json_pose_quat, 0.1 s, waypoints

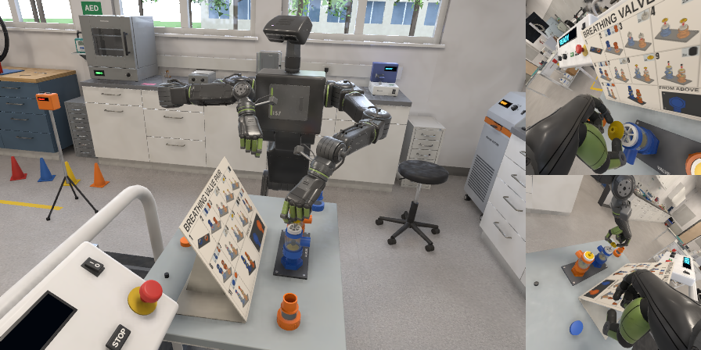R 425 -80 250, 1 0 -100, 91 42 1, 7, tips 17 31 107, 18 63 108, 6 43 74, -10 40 66, -22 39 59. L 672 89 164, 0 1 -100, -78 63 1, 17, tips 17 -24 107, 18 -67 108, 6 -45 64, -10 -42 58, -22 -41 52. Base. Camera 1497 114 692, -89 -14 -43, -16 99 3
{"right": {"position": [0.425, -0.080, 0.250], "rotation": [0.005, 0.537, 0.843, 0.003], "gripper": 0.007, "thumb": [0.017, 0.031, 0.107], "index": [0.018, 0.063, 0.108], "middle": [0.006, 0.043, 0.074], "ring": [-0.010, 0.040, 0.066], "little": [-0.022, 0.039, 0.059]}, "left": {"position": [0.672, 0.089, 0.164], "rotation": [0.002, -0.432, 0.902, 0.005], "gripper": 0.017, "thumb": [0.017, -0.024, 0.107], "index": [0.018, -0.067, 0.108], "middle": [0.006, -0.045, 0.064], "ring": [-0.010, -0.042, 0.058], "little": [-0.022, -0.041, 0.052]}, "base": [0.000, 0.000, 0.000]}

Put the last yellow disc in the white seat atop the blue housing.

{"right": {"rotation": [0.009, 0.535, 0.845, 0.000], "index": [0.017, 0.063, 0.108], "middle": [0.006, 0.044, 0.075], "ring": [-0.010, 0.040, 0.065], "little": [-0.021, 0.039, 0.059]}, "left": {"position": [0.667, 0.088, 0.160], "rotation": [0.003, -0.432, 0.902, 0.005], "gripper": 0.001, "thumb": [0.017, -0.027, 0.105], "index": [0.018, -0.063, 0.107], "ring": [-0.010, -0.040, 0.059], "little": [-0.021, -0.041, 0.052]}}
